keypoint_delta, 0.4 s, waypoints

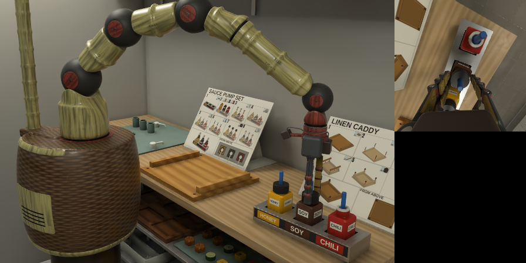R 324 533 1212, 0 100 0, -42 0 -91, 55. Base. Camera 664, 0 28 96, 100 0 0

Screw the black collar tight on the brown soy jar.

R501500500439500500558500498 B500499500
